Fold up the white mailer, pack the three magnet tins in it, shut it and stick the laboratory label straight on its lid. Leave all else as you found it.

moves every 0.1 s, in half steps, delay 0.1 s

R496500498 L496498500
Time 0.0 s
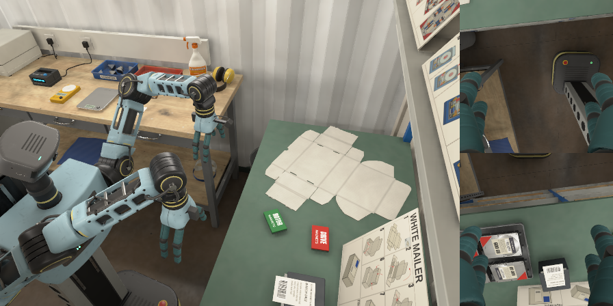C543 R462674359500600500541500591112t519434631i519566631m481566631r481434631e394648337 L472678449500600500460500409112t519566631i519434631m481434631r481566631e408643486

R496496498 L496496500
R496490498e502494502 L498490498e502492498
R496480500e502482500 L498480498e502480498
R496470500e500468500 L498468498e502468500
R496458498e502458500 L496456500e502458500
R496446498e502452504 L496444500e502448498
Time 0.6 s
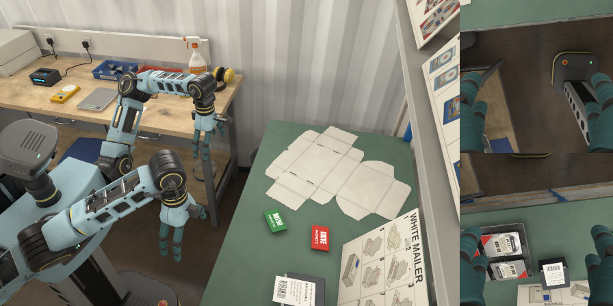C543 R462671359500600500541500591112t519434631i519566631m481566631r481434631e394644337 L472675449500600500460500409112t519566631i519434631m481434631r481566631e409639486

R496436498e505450510 L496434500e502442496
R496430500e507452516 L496428498e502438494
R494430500e507452514 L496430498e502438494
R494434500e505450510 L496434498e502440496
R496438498e504448504 L496438500e502442498
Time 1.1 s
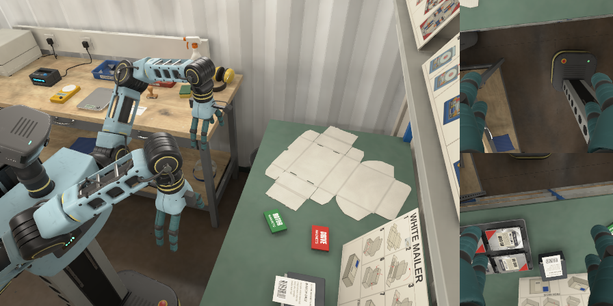C543 R462658359500600500541500591112t519434631i519566631m481566631r481434631e395634339 L472662449500600500460500409112t519566631i519434631m481434631r481566631e409627486

R496442498e502444502 L496440500e502442498
R496442498e502444502 L496440500e502440498
R494442498e500442500 L498442498e502442500
R494440500e502444502 L496440498e502442498
R494444498e500444500 L496442498e502442500
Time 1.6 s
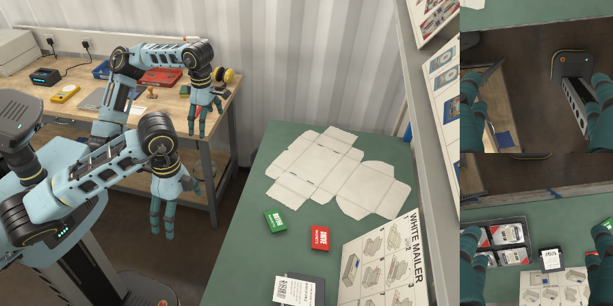C543 R462646359500600500541500591112t519434631i519566631m481566631r481434631e395622339 L472650449500600500459500409112t519566631i519434631m481434631r481566631e409615486

R496442498e504448504 L496440498e502442498
R496444498e502446500 L496442500e502444500
R496442498e502446502 L498440500e502442500
R494442500e502444502 L496440500e502442500
R494440500e502446504 L496440498e502442498
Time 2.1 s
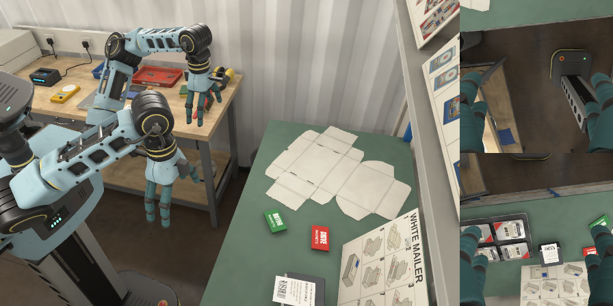C543 R462635359500600500541500591112t519434631i519566631m481566631r481434631e395611339 L472639449500600500459500409112t519566631i519434631m481434631r481566631e409604486

R494444500e502444500 L496444498e502444500
R496442498e502446502 L496442498e502442498
R496444498e502442500 L496442498e502442500
R496440498e502444502 L496438500e502440498
R494440498e502442500 L496440500e502442500
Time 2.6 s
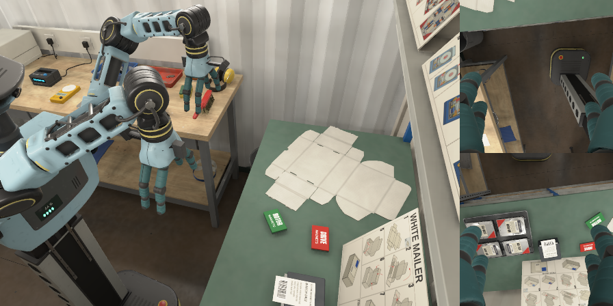C543 R462624359500600500541500591112t519434631i519566631m481566631r481434631e395599339 L472628449500600500460500409112t519566631i519434631m481434631r481566631e408592486

R494438498e502444502 L496438500e502440498
R494440498e502444502 L496438498e502440498
R494444498e500442500 L496442498e502442498
R494452498e498440494 L496450498e502446502
R494460498e497444490 L496460498e502454504
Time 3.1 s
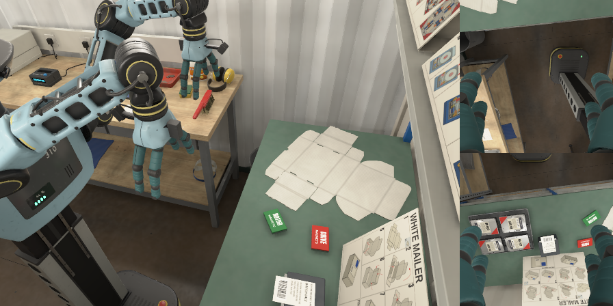C543 R462612359500600500541500591112t519434631i519566631m481566631r481434631e394587338 L472616449500600500459500409112t519566631i519434631m481434631r481566631e408581486

R496472498e499460492 L496472500e502466502
Re500480496 Le502482500
hold
hold
R494498500 L498496498
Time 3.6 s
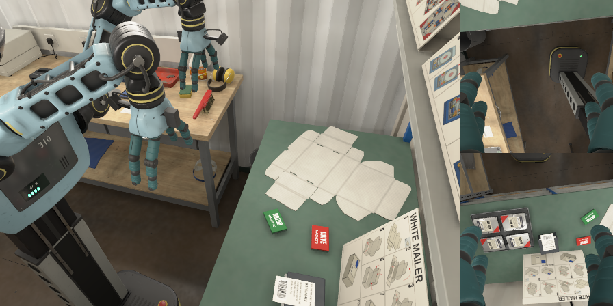C543 R462608359500600500541500591112t519434631i519566631m481566631r481434631e394582337 L472612449500600500460500409112t519566631i519434631m481434631r481566631e408577487

L496496498
hold
hold
E503501
E521503
E551508
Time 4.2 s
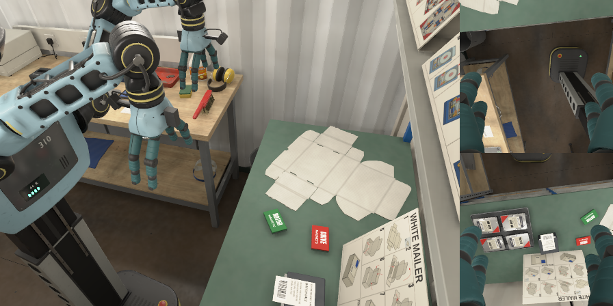C543 R462608359500600500541500591112t519434631i519566631m481566631r481434631e394582337 L472612449500600500460500409112t519566631i519434631m481434631r481566631e408576486

E581513
E595515
E588514
E560510
hold
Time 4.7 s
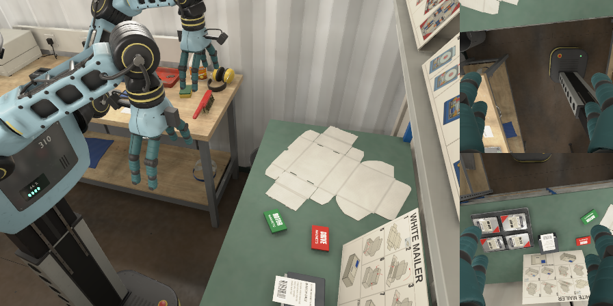C543 R462608359500600500541500591112t519434631i519566631m481566631r481434631e394582337 L472612449500600500460500409112t519566631i519434631m481434631r481566631e408576486

hold
L497498498
hold
hold
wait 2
B501503501
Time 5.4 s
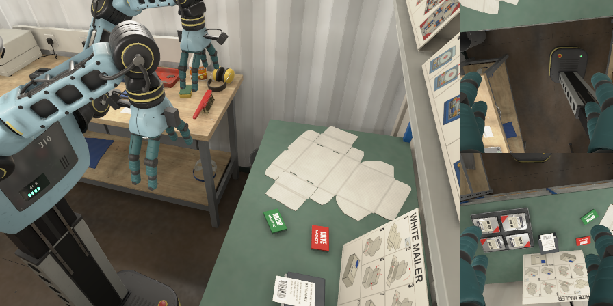C543 R462608359500600500541500591112t519434631i519566631m481566631r481434631e394582337 L472612449500600500460500409112t519566631i519434631m481434631r481566631e408576486

B502508502
B504514503
B506520504
B508527505
B509533506
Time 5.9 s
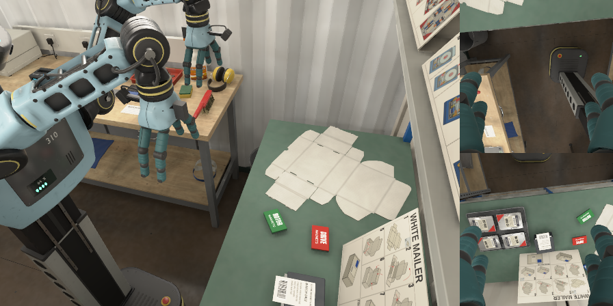C543 R467608366500600500539500592112t519434631i519566631m481566631r481434631e400582344 L477611456500600500461500408112t519566631i519434631m481434631r481566631e413576494

B510538508
B512542509
B513546510
B514550510
B514554511
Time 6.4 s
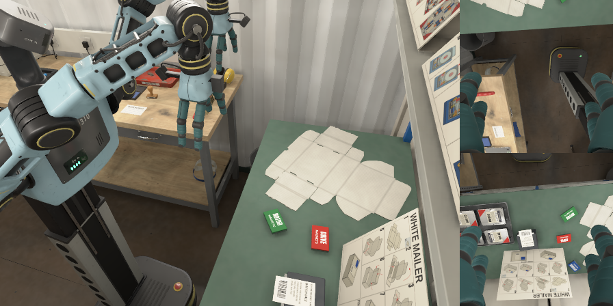C543 R485607392500600500536500593112t519434631i519566631m481566631r481434631e417582365 L492612482500600500464500407112t519566631i519434631m481434631r481566631e425576515

B515557511
B516558512
B517559512
B516560513
B516560512
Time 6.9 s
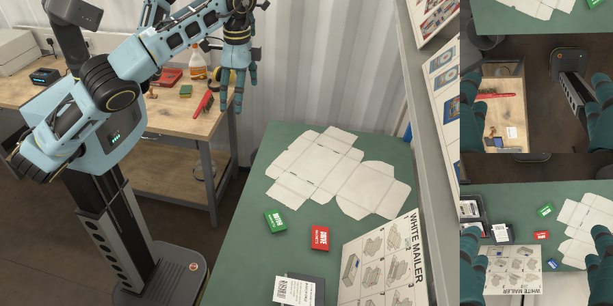C543 R504608421500600500532500595112t519434631i519566631m481566631r481434631e438582393 L507612511500600500468500405112t519566631i519434631m481434631r481566631e439576543

B516559512
B516557512
B515555512
B514552511
B514549510
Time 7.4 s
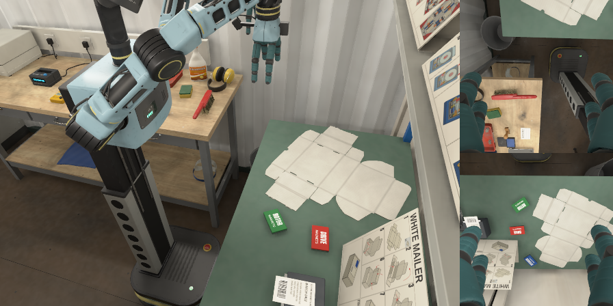C543 R522608452500600500528500596112t519434631i519566631m481566631r481434631e458581421 L521612543500600500472499404112t519566631i519434631m481434631r481566631e452576571

B513545509
B511540508
B509535507
B508530506
B507524505
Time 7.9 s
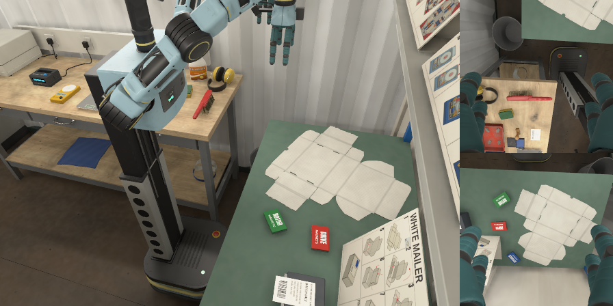C543 R534607474500600500525500597112t519434631i519566631m481566631r481434631e470581440 L530612564500600500475499403112t519566631i519434631m481434631r481566631e460576591

B505518504
B503512502
hold
hold
hold
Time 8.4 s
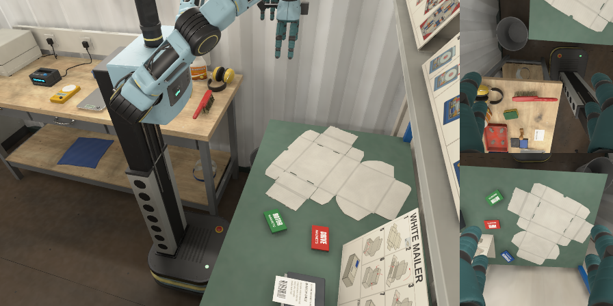C543 R537607479500600500525500597112t519434631i519566631m481566631r481434631e473581446 L532612570500600500476500403112t519566631i519434631m481434631r481566631e462576596

hold
hold
hold
hold
hold
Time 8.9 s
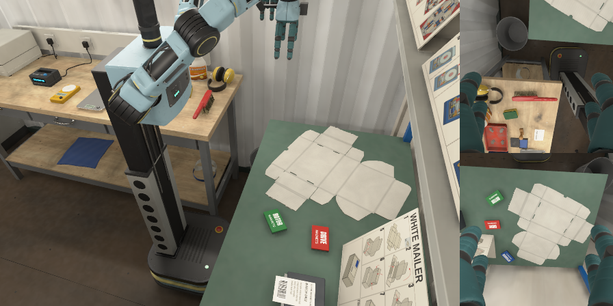C543 R537608479500600500525500597112t519434631i519566631m481566631r481434631e473582446 L532612570500600500476499403112t519566631i519434631m481434631r481566631e463576596

hold
hold
hold
hold
hold
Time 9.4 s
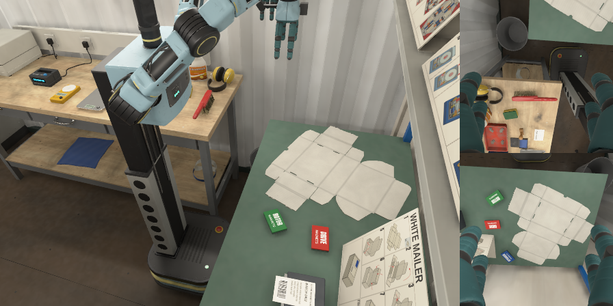C543 R536607479500600500525500597112t519434631i519566631m481566631r481434631e473582446 L532612569500600500475500403112t519566631i519434631m481434631r481566631e463576596

hold
L500504497497500500500
L510512495491502498500
L521528494483502496500
L534544495474504493500
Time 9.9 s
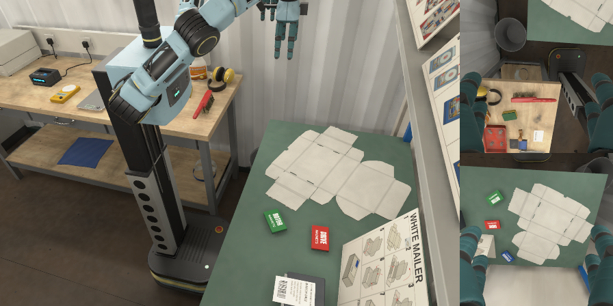C543 R536607479500600500525500597112t519434631i519566631m481566631r481434631e473582446 L533614569500600496475496403112t519566631i519434631m481434631r481566631e464578597

L548562494464502493500
L560580491454502489500e530564542
L570596487445500487500e530580547
L578612480438496483500e532598552
L582626476432490481500e532618552
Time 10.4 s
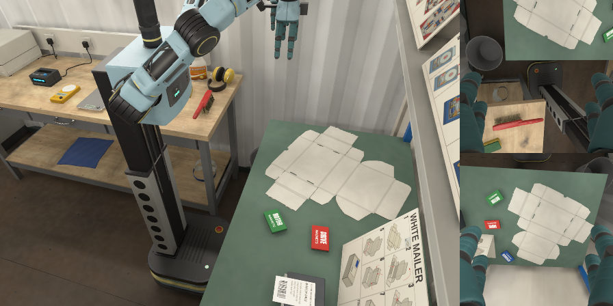C543 R537607479500600500525500597112t519434631i519566631m481566631r481434631e473581446 L548632566507592461473464411112t519566631i519434631m481434631r481566631e469591605

L587642473428482480500e529636549
L587660470426474478500e524654542
L584678467425464480500e517672536
L575694465426454481500
L565710461428442485500
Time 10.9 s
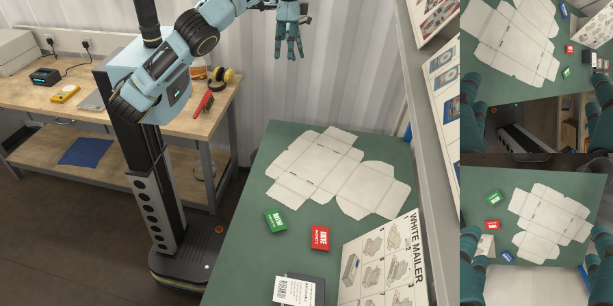C543 R537607479500600500525500597112t519434631i519566631m481566631r481434631e473581446 L565664559528560425482427434112t519566631i519434631m481434631r481566631e474620613

L556720456433430492500
L552720447435414499500
L553706432433400510500e471702433
L556684411428390522500e478690407
L556660384423384537500e494674378
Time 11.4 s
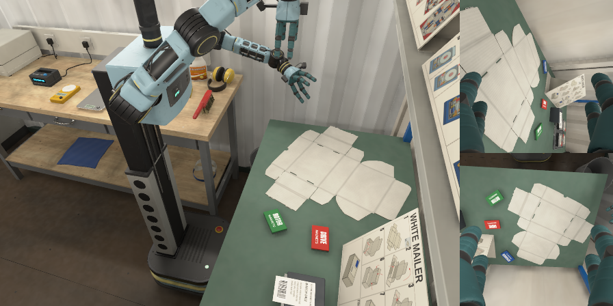C543 R536607479500600500525500597112t519434631i519566631m481566631r481434631e473581446 L577700550567530432511406469112t519566631i519434631m481434631r481566631e470659605

L548636351420386550500e510654355
L528612315422394559500
L500586280427404566500
L473558257433418571500e549572315
L451536261443430581500e561538326
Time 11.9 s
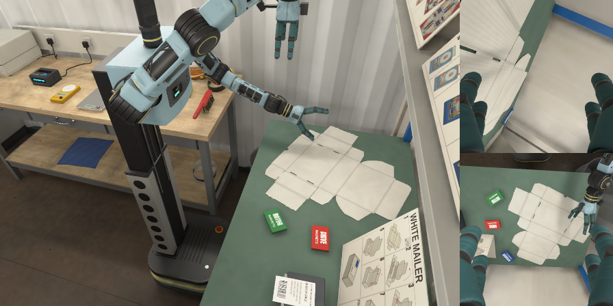C543 R537607479500600500525500597112t519434631i519566631m481566631r481434631e473582446 L582724511588540475547424545112t519566631i519434631m481434631r481566631e473684574

L444522303454444587500e578504361
L453516371466462587500e583478413
L469512444476476580500e581462464
L486506498481486571500e574454500
L499496528482490561500e565452522
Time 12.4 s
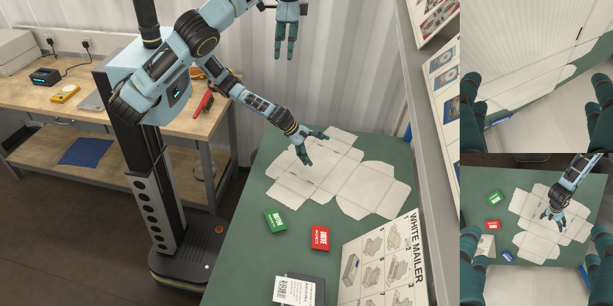C543 R536608479500600500525500597112t519434631i519566631m481566631r481434631e473582446 L575729492564575483562463569112t519566631i519434631m481434631r481566631e487682557

L503486539482494551500e556452530
L506478542483494544500e548454531
L505472536484496537500e539458528
L505472531485496529500e532464525
L503474524486498522500e524470521
